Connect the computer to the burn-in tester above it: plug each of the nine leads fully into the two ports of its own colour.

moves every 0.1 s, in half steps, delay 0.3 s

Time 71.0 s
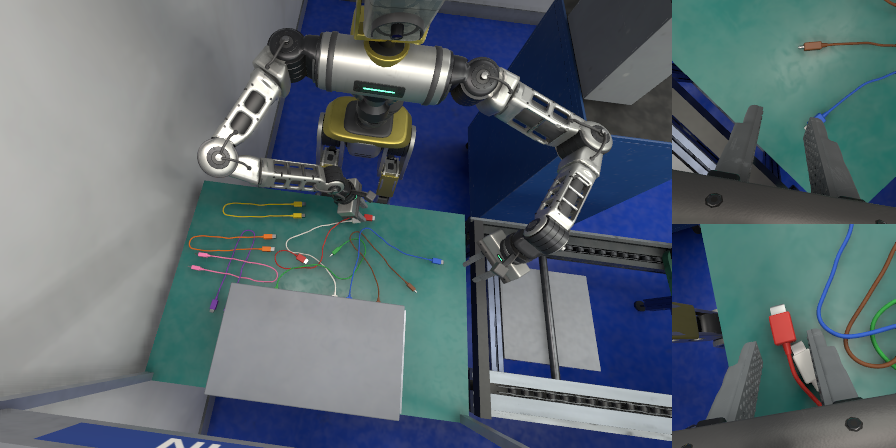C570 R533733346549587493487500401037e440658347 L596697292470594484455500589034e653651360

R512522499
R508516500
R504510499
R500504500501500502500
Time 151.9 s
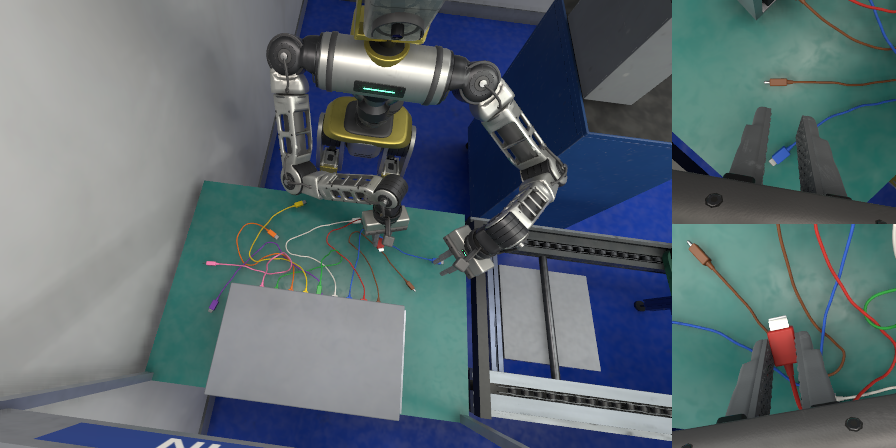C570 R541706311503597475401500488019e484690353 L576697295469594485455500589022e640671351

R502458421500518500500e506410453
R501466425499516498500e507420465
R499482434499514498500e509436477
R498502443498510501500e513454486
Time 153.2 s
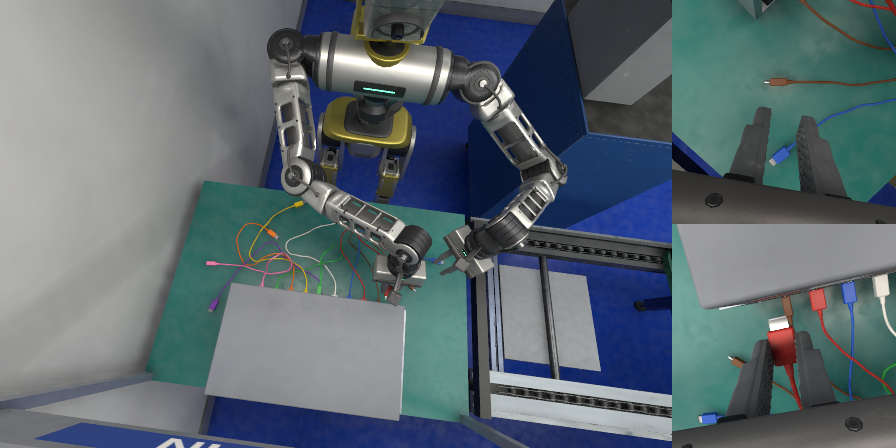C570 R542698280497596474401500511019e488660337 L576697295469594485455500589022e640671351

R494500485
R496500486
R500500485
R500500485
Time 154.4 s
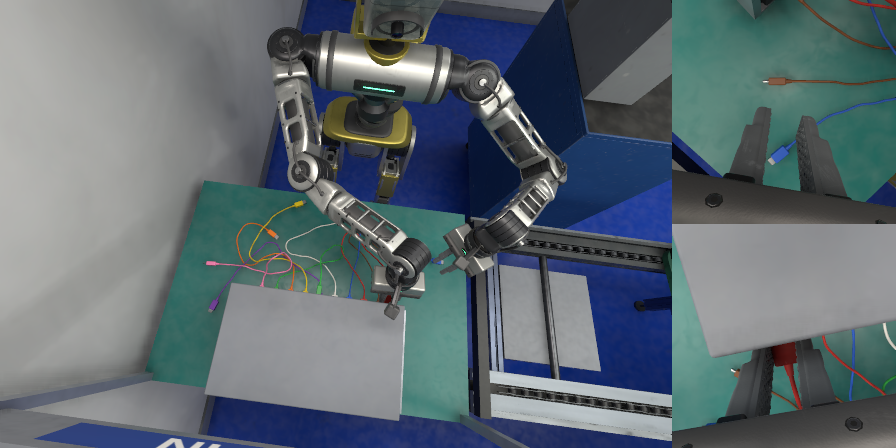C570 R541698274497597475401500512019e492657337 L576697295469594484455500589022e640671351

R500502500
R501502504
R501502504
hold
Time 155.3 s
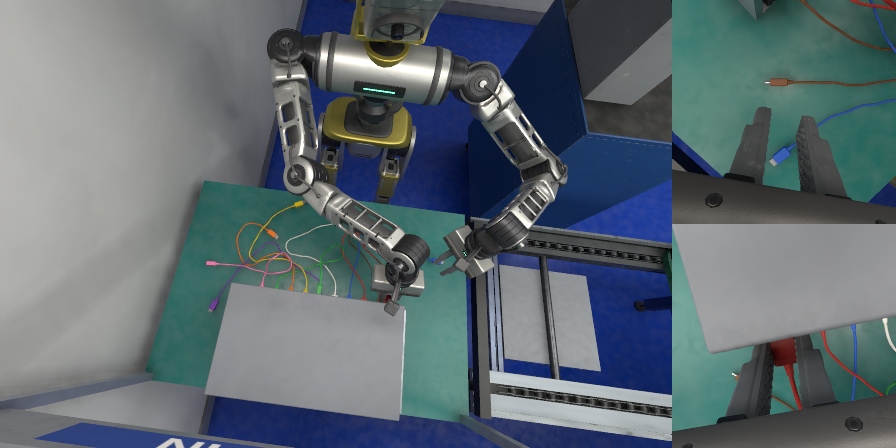C570 R541698274497596471401501512019e490659337 L576697295469594485455500589022e640671351

hold
R499498502
R497482513
R496466524498498501500
R491468544496480501500
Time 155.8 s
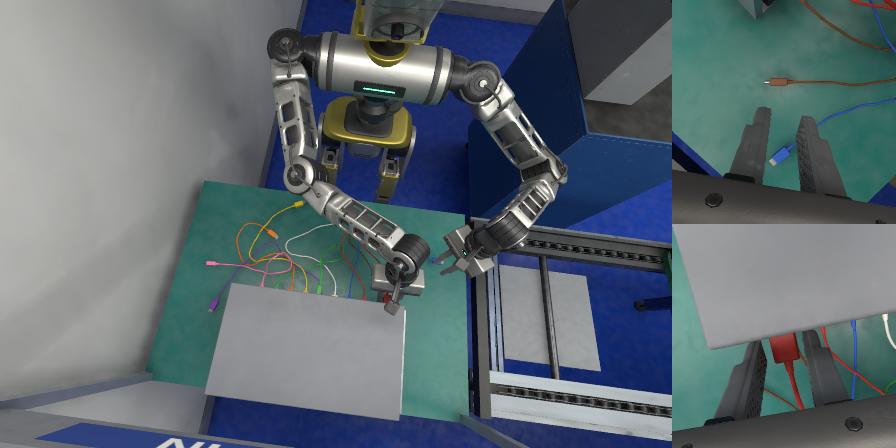C570 R541698274497596472401501512030e489659337 L576697295469594485455500589022e640671351

R483482562496460501500
R475502572496448501500e416536509
R474514575496444499500e415536516
R476524574496444499500e419540523
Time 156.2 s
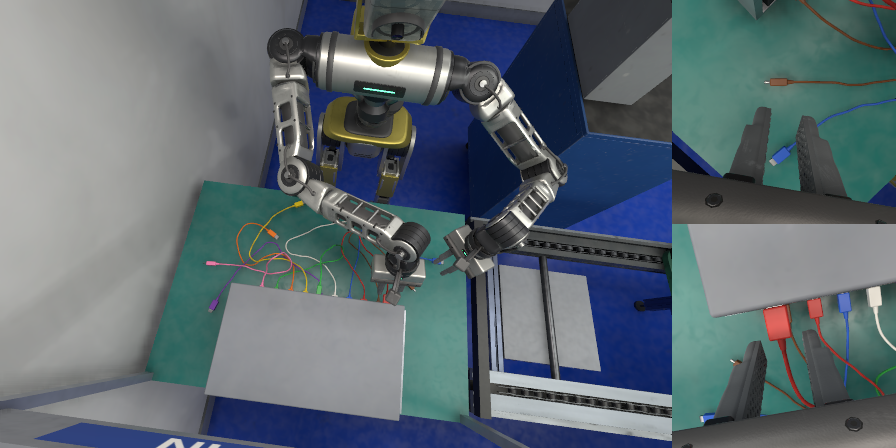C570 R539692282500595470400500502030e480662337 L576697295469594485455500589022e640671351

R476528574496444499500e422536526
R475532572495444497500
R477534572497444497500
R477538572497442497500
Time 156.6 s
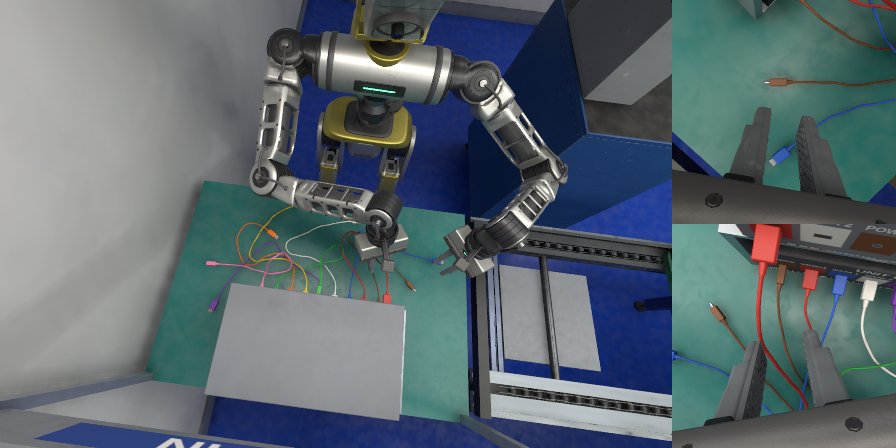C570 R534695297513594468408500462030e462670342 L576697295469594485455500589022e640671351

R477538572497444497503
R477540572497444497500
R479544570497444495500
R480548567498444494500
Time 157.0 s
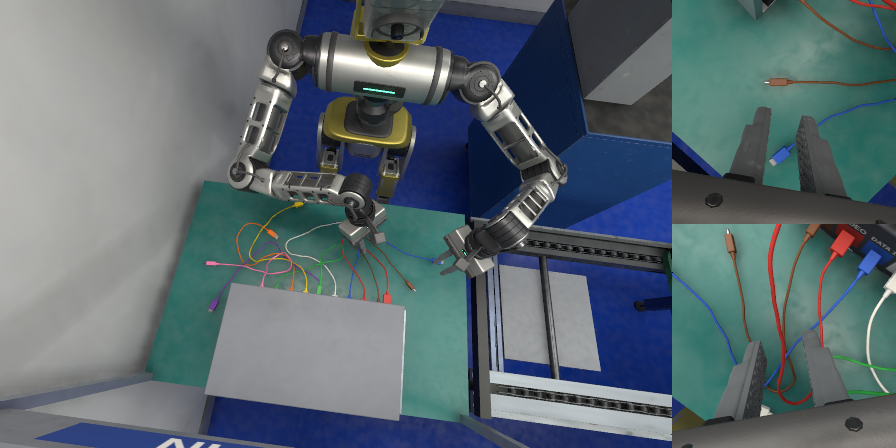C570 R530702311526592472428500431030e451675348 L576697295469594485455500589022e640671351

R480550565498444494500
R484554564498444494500
R486558559498446494500
R490564550501452496500
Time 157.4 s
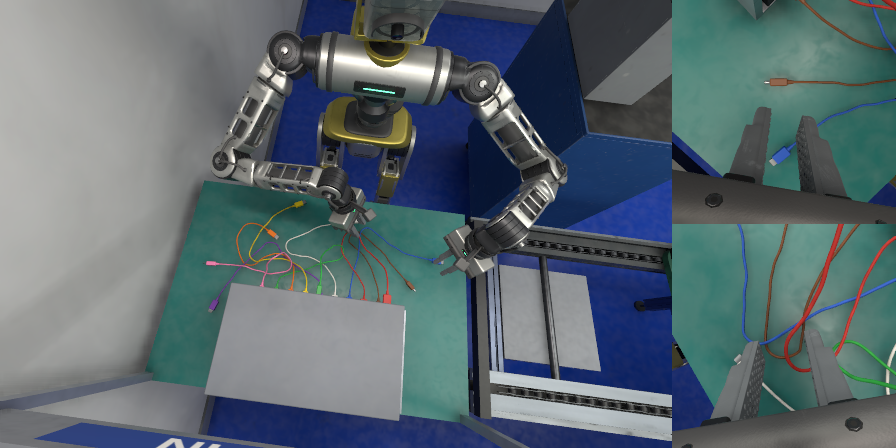C570 R525712328540590486467500406033e435680361 L576697295469594485455500589022e640671351

R495564536501460496500
R502554522499476498500
R505540511
R505522503
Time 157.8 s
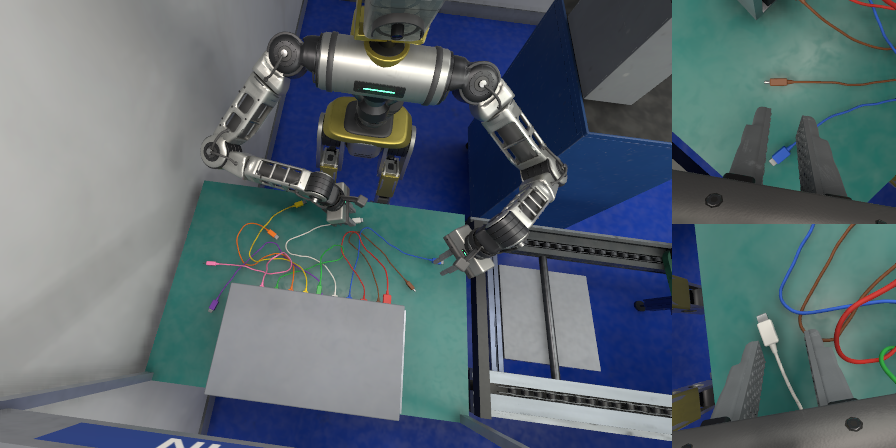C570 R522725340546589502504500400033e431682368 L576697295469594485455500589022e640671351

R502508499500500500500
hold
hold
R507510502
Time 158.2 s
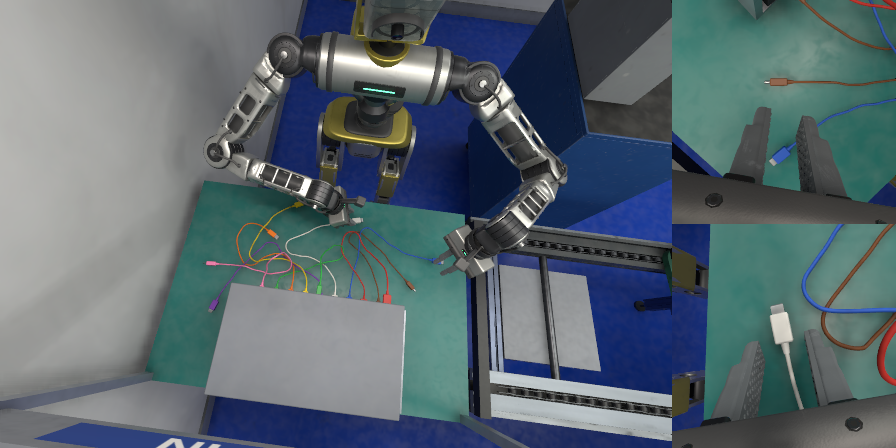C570 R523733342547588505511499401033e432684369 L576697295469594485455500589022e640671351

R512522505
R516528506
R514528505
R511524503
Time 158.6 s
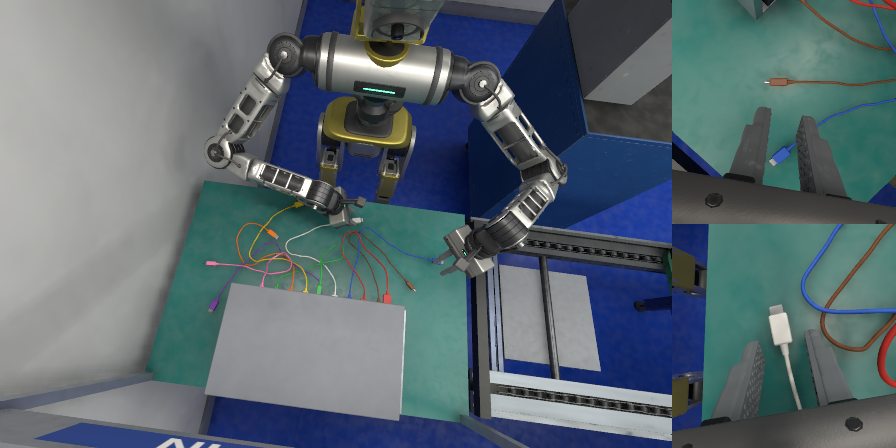C570 R523733342547588505511500401033e432685369 L576697295469594485455500589022e640671351

R509516502
hold
hold
R500500500500498500467
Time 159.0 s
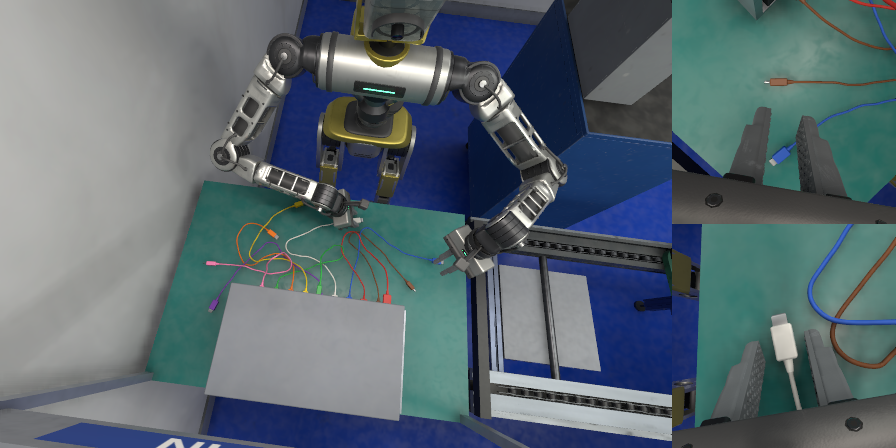C570 R527740343547588505511500401033e435688370 L576697295469594485455500589022e640671351

hold
hold
hold
hold
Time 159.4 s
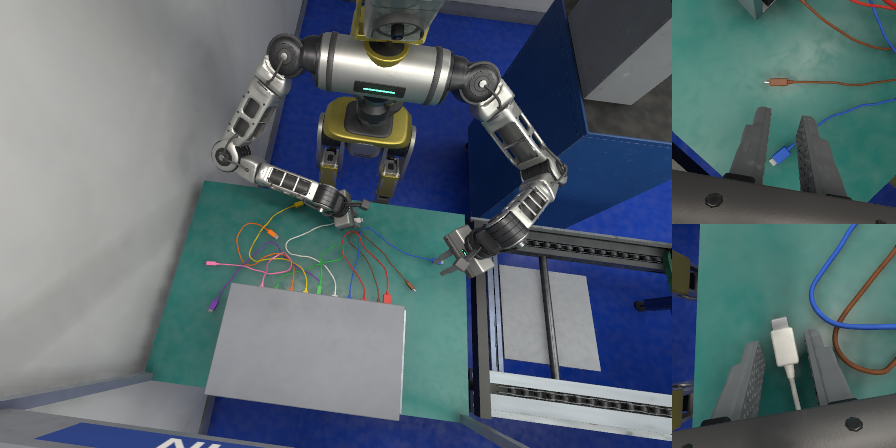C570 R527740343547588505512499401016e435688370 L576697295469594485455500589022e640671351

hold
R499478498
R501454496500502500500
R503432487500508500500
R504420476500516500500
R505422464500532500500
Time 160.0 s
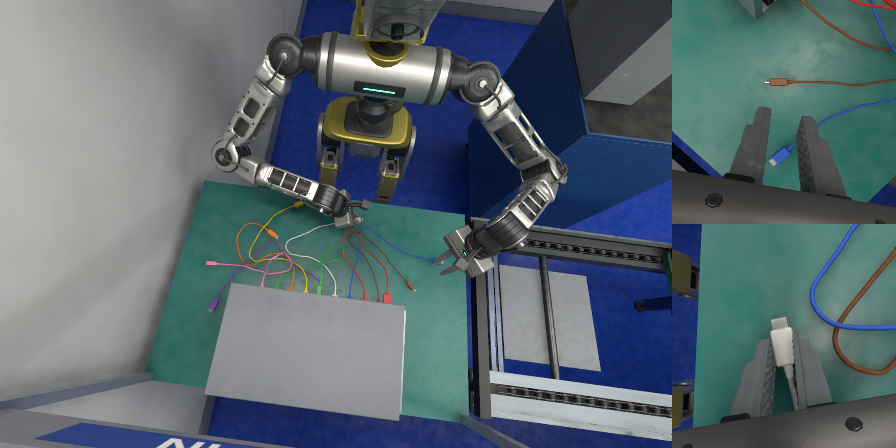C570 R527737343547588505512500401016e435687369 L576697295469594485455500589022e640671351

R507434455500548500500
R509446448500556500500
R507450440500558500500
R506454436499558498500
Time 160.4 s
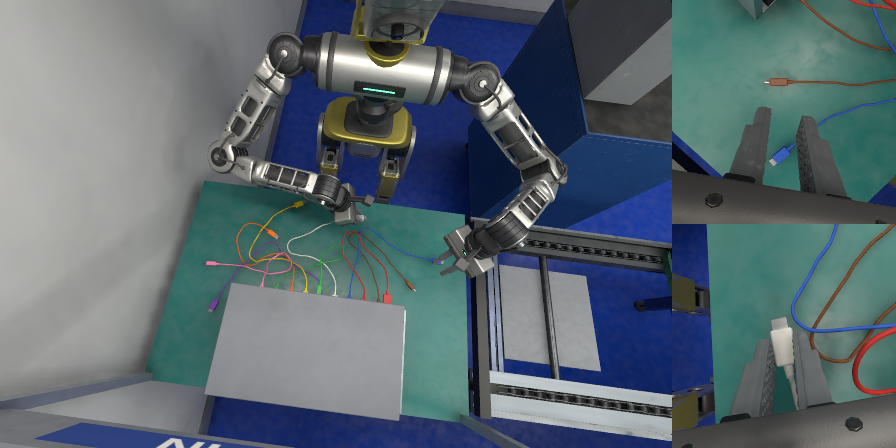C570 R528721337547588497494500400016e436683364 L576697295469594485455500589022e640671351

R508458434499558498500
R507462432500558500500
R507464432500558500500
R505466433500558500500
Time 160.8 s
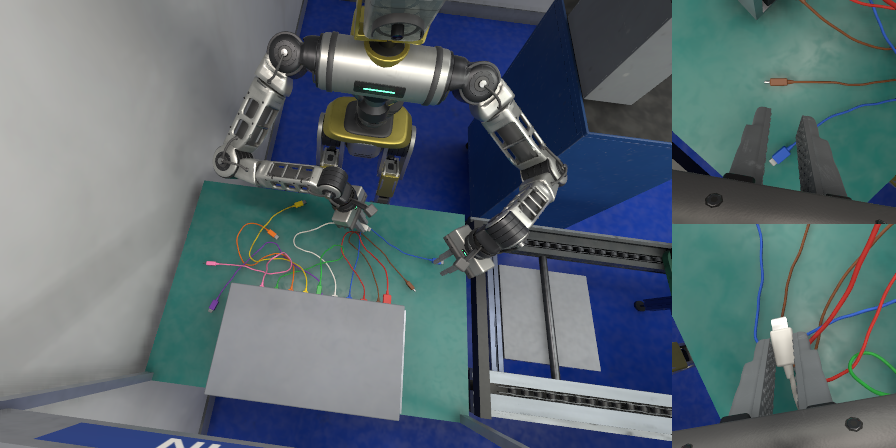C570 R529710324542588478453500412016e442683358 L576697295469594485455500589022e640671351

R505466433500556500500
R505468431498556501500e553476464
R505470431498558501500
R505474431500558500500
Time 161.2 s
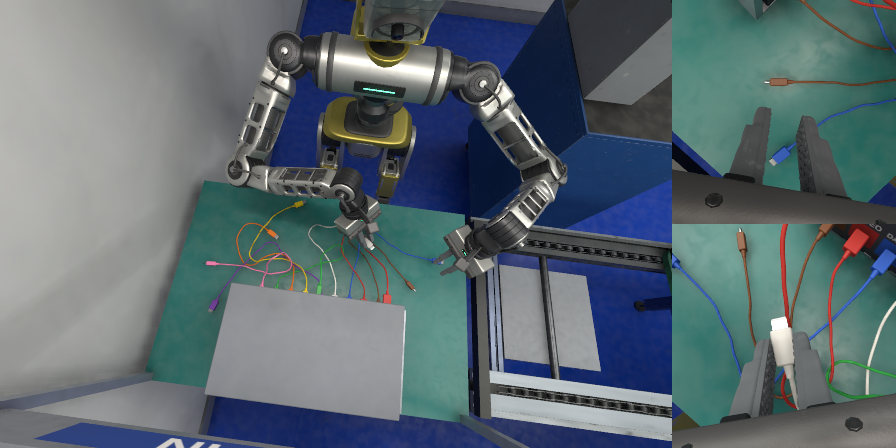C570 R530703309528588463420500440016e453681351 L576697295469594485455500589022e640671351

R503478431500556500500
R501486432498554501500
R500496436498550501500
R500508451499534498500
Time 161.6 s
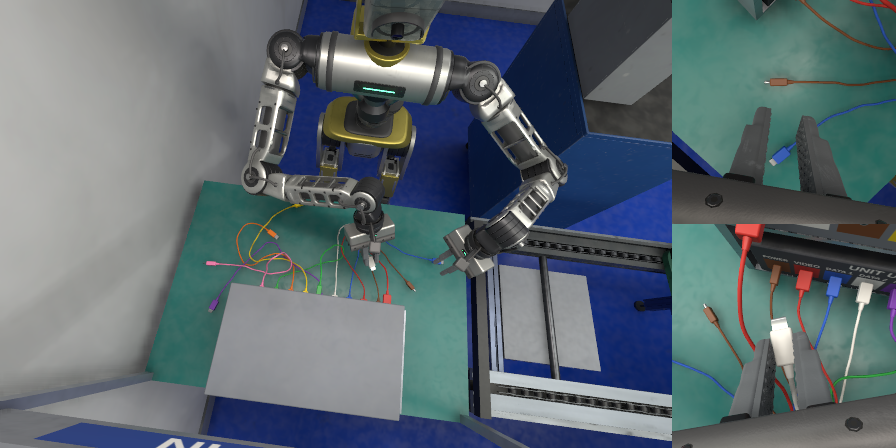C570 R531696294510588454402500479016e466675344 L576697295469594485455500589022e640671351

R500516467499518498500
R498512484
hold
hold
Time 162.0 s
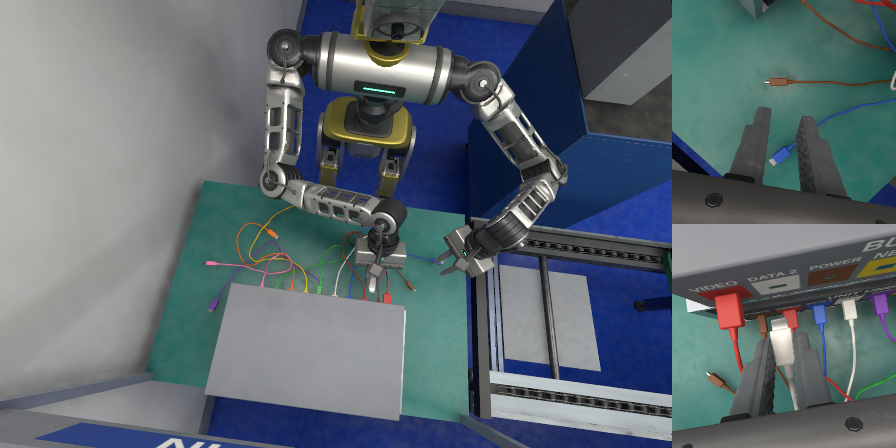C570 R531697282495588453400500510016e475672341 L576697295469594485455500589022e640671351

hold
R500502500
hold
R498502492
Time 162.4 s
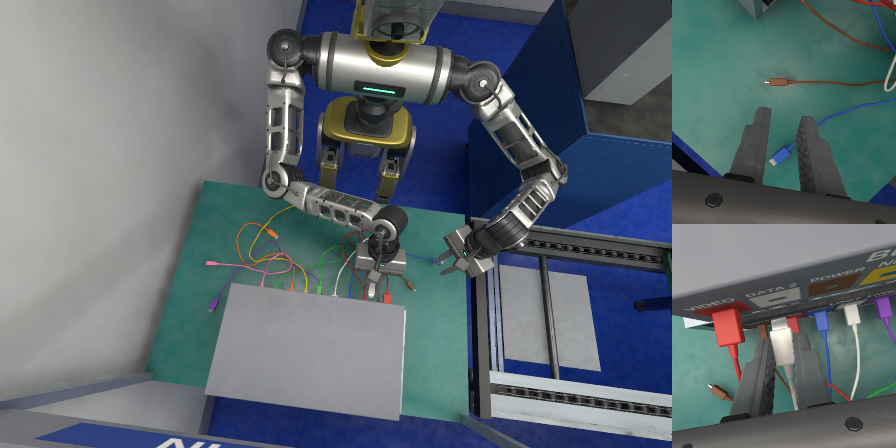C570 R531698281495588453401500511016e475672341 L576697295469594485455500589022e640671351

R496502485
R496500485
R496500486
R498500486
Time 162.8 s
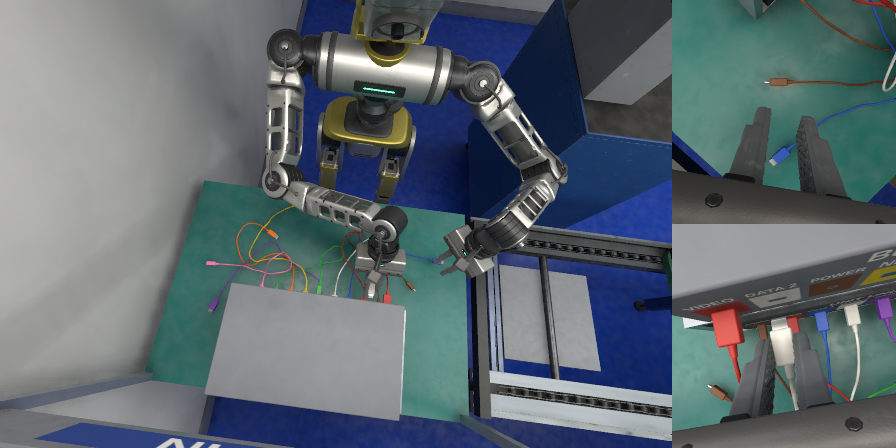C570 R531698280495588453401500511016e475672341 L576697295469594485455500589022e640671351

R500500485
R497500482
R498500476
R496500470 L499502498
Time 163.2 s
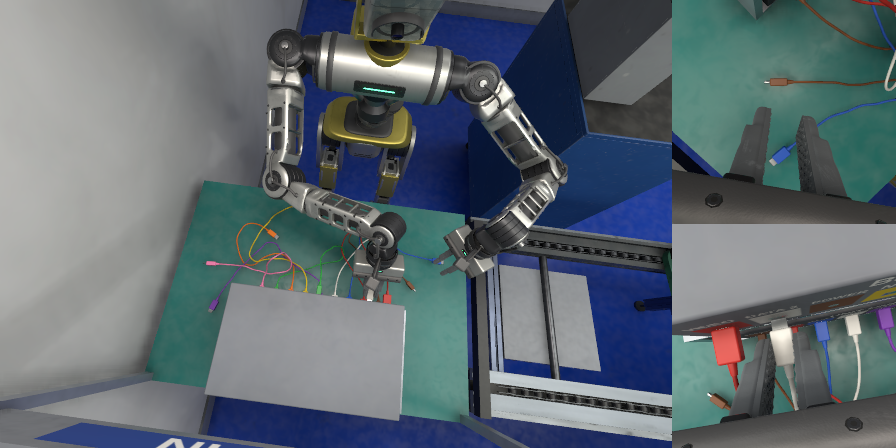C570 R530698277495588453401500511016e476671340 L576697295469594485455500589022e640671351

R498502468
R497502474
hold
R498502484
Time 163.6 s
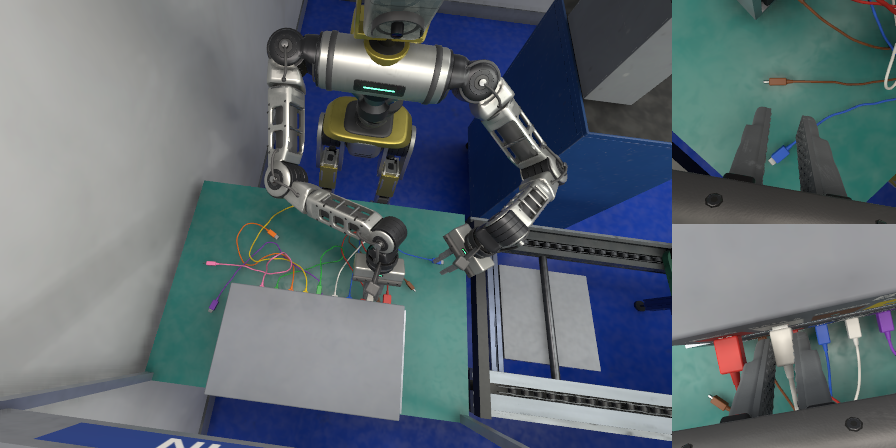C570 R530698275495589456401500511016e477669340 L576697295469594484455500589022e640671351

R498502494
R500502500
R501502504
R501500504
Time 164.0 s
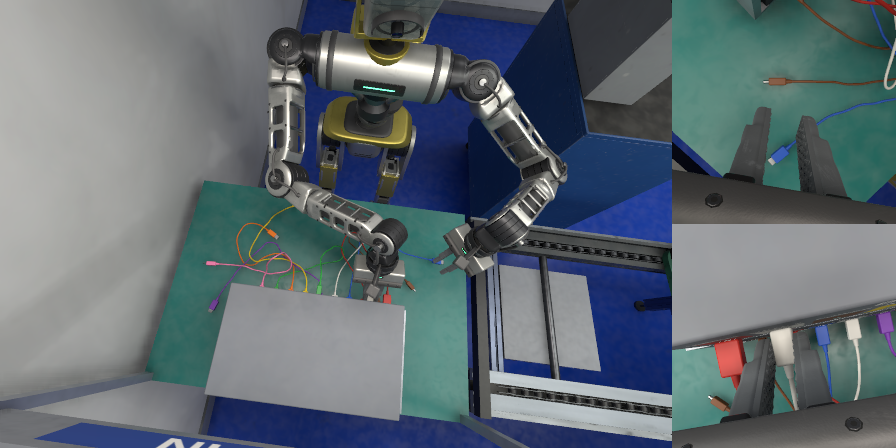C570 R530698275495590456401500511016e477669340 L576697295469594484455500589022e640671351

R501500504
hold
hold
R502500506500500500511
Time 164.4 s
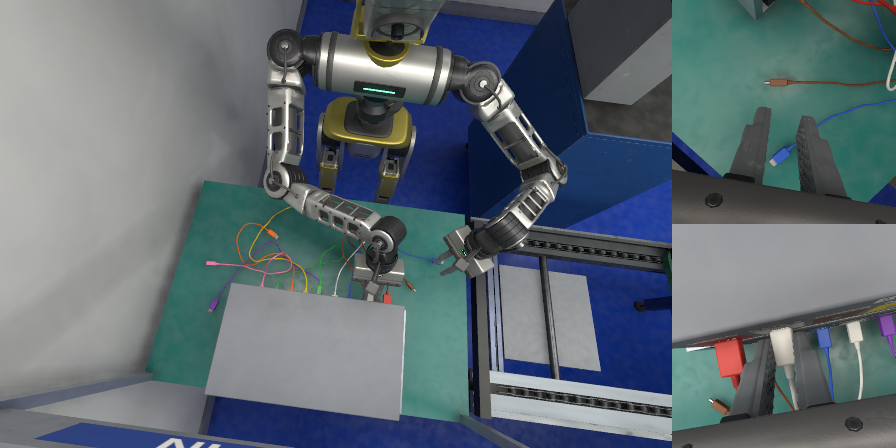C570 R530698275495588453401500511016e476671340 L576697295469594485455500589022e640671351

hold
hold
hold
R501494504 L510500497
R506476515 L532500496
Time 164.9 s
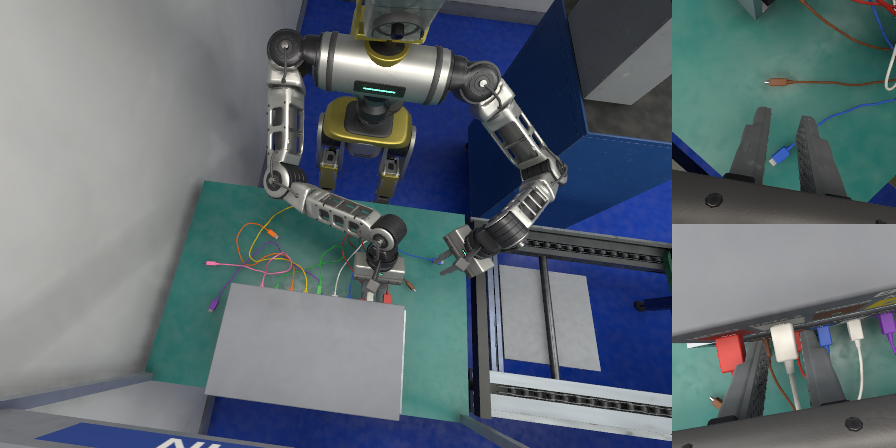C570 R530698276495588453401500511027e476671341 L576697295469594485455500589022e640671351

R518464530500492500500e497486495 L556502494
R538466542498472501500 L574500489
R553480546494454502500 L576500489
R565496545494446500500 L562500490
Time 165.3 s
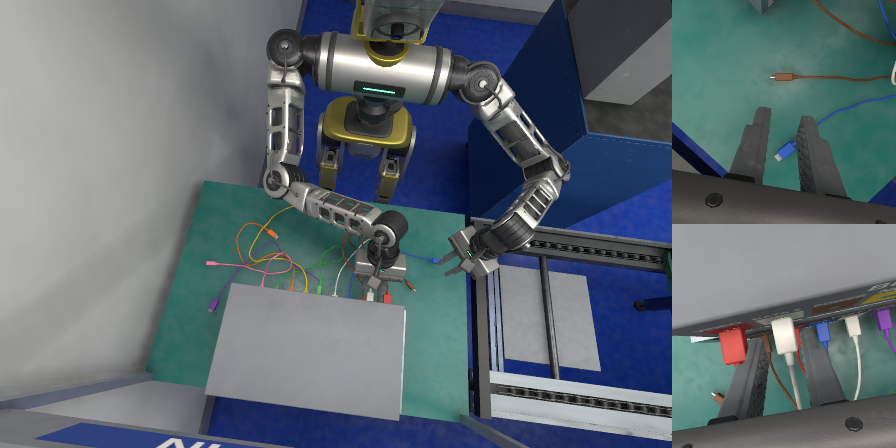C570 R531695278495588453401501511027e476671340 L580697294469594485455500589022e642670352

R571508544496444499503 L540500494
R571516544495444497500 L518500497
R571520544495446497500
R571524542495446497500
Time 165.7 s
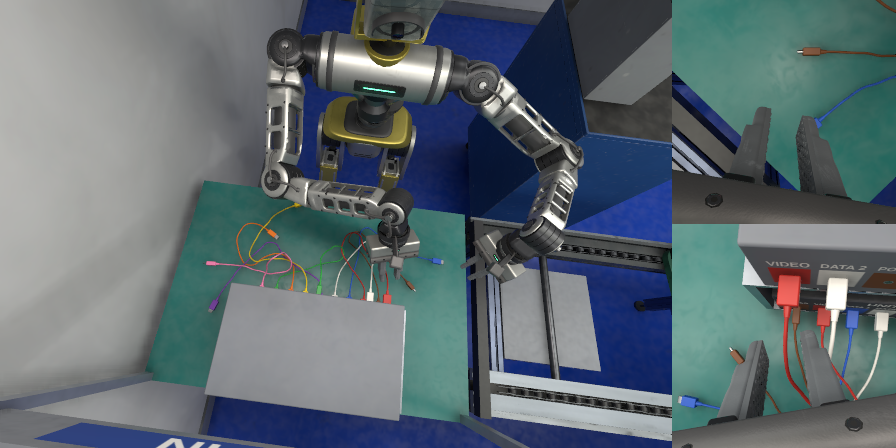C570 R545692289514586451404500472030e475671341 L595697292469594485455500589022e649665359

R571526542495444495500
R568532540495444495500
R564536539497446495503
R561542538497446495500
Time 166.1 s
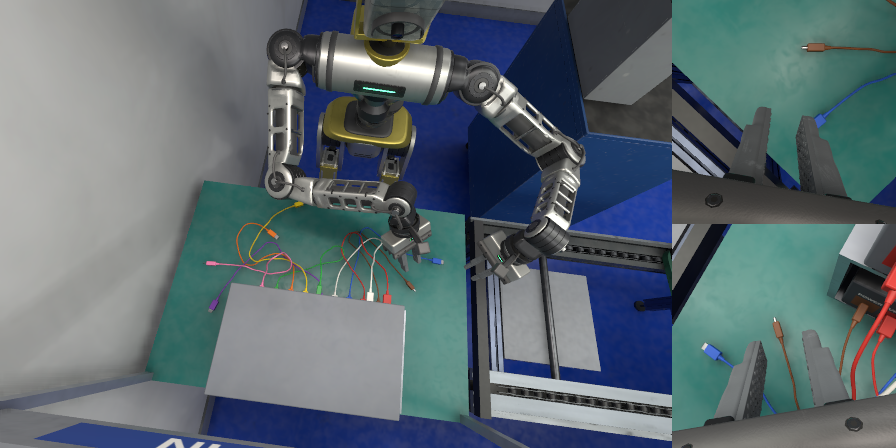C570 R561697298535584458424500435030e476675342 L596697292469594485455500589022e649665359

R558548534497444495500
R554554532497444495500
R546564527498450494500
R538576521499464496500
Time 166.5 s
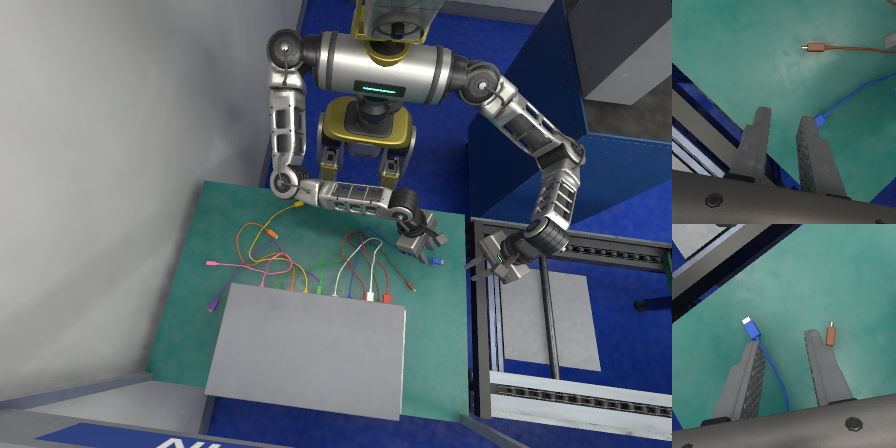C570 R574706306553581474456500410033e479678344 L596697292469594485455500589022e649665359

R530582513499478496500
R522582507e523520517
R513568501e518516514
R508546500
